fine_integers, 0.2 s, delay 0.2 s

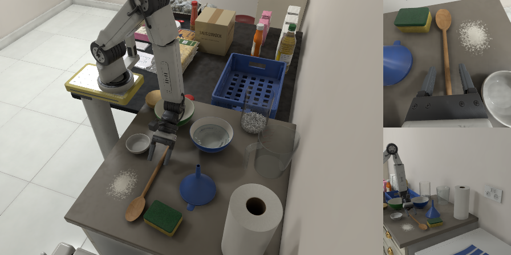R 379 -227 35, 0 -81 -59, -100 0 0, 46. Camera 669 -714 769, -23 65 -72, 94 33 0
37851,-22742,3510,16582,-16479,8433,4593

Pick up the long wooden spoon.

37857,-22705,3132,16687,-16627,8302,4400
